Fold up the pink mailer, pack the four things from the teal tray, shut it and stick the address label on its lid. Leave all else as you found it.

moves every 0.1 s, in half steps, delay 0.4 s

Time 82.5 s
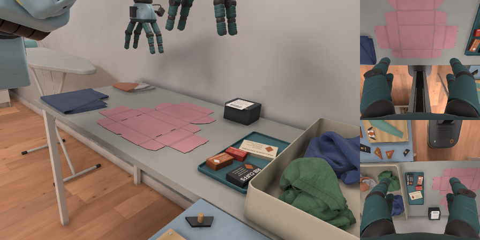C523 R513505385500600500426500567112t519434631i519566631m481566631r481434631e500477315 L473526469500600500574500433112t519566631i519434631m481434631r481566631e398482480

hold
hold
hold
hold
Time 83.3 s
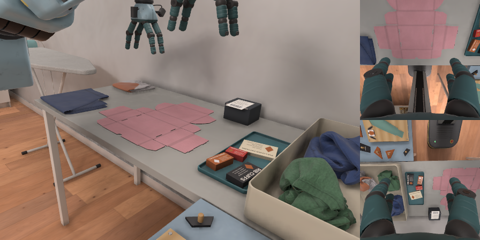C523 R514505385500600500426500567112t519434631i519566631m481566631r481434631e500477315 L474526469500600500574500433112t519566631i519434631m481434631r481566631e398482480

hold
hold
hold
hold
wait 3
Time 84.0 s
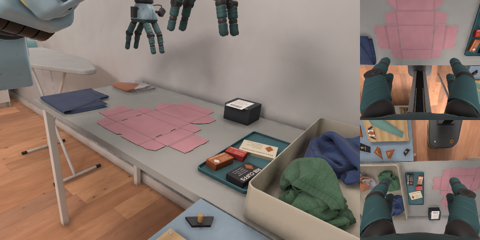C523 R513505385500600500426500567112t519434631i519566631m481566631r481434631e500477315 L474526469500600500574500433112t519566631i519434631m481434631r481566631e398482480

L498500498
L502506490494500496500
L510516480488502492500
L519526464478502484500e498520508
L531534448468502479500e494528510
L539536431458500473500e494534512
L547536415447498467500e494546514
L552530403437494461500e490552516
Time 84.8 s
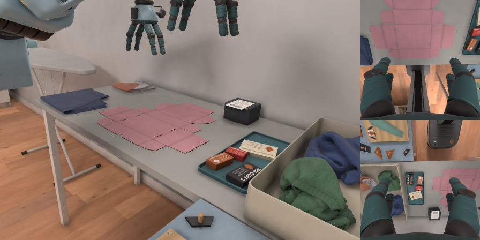C523 R513505385500600500426500567112t519434631i519566631m481566631r481434631e500477315 L476528465503600494574493433112t519566631i519434631m481434631r481566631e398484480

L558520395427486457500e484564518
L560506395419476455500e480574518
L563488405411466453500e474580518
L563472425405454455500e468584516
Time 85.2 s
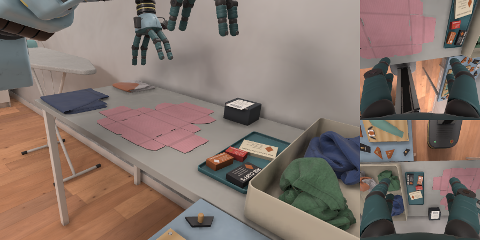C523 R513505385500600500426500567112t519434631i519566631m481566631r481434631e500477315 L484534452520592467570463439112t519566631i519434631m481434631r481566631e397490483

L563464455399440460500e464590513
L562462493397428466500e458592509
L558468529400416474500e462592501
L555478557402408484500e468586493
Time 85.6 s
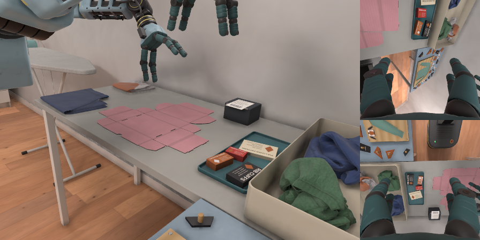C523 R513505385500600500426500567112t519434631i519566631m481566631r481434631e500477314 L495533434548560436563425478112t519566631i519434631m481434631r481566631e393502485

L547490575406404491500e480580484
L535506583410402499500e492572478
L517524588412400505500e500566472
L495548590414400511500e504562468
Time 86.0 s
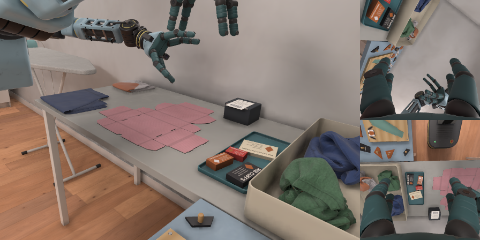C523 R513505385500600500426500567112t519434631i519566631m481566631r481434631e500477314 L507526436582512445544424548112t519566631i519434631m481434631r481566631e387516486

L467574589418400517500e505558466
L441596585424400523500e505554464
L417616591431396535500e507548464
L400640618437392557500e511536468
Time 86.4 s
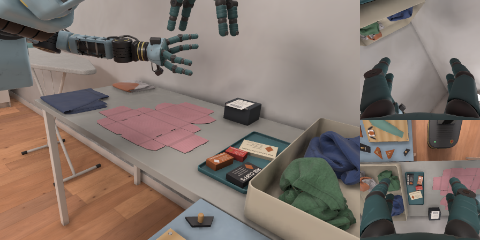C523 R514505385500600500426500567112t519434631i519566631m481566631r481434631e500477315 L512529451600498496503462593112t519566631i519434631m481434631r481566631e386527483

L392652636441402579500
L394646634441422591500
L398626606437444591500
L403602570433462583500
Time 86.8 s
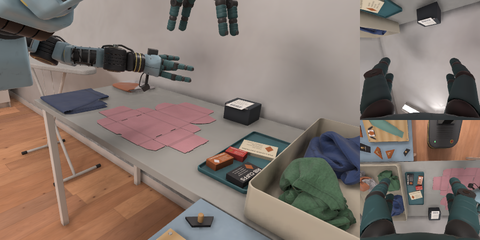C523 R513505385500600500426500567112t519434631i519566631m481566631r481434631e500477315 L501547469584525548451497587112t519566631i519434631m481434631r481566631e387535477

L411578535429476571500
L420556507429486557500
L434538489433492545500
L446522479439498535500
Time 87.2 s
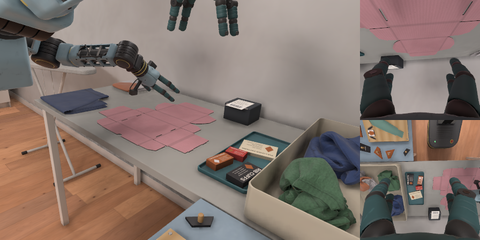C523 R514505385500600500426500567112t519434631i519566631m481566631r481434631e500477315 L484571489537575554425490565112t519566631i519434631m481434631r481566631e388535476

L458512477446502527500
L468504479456502519500
L478500482468502512500
L486498488
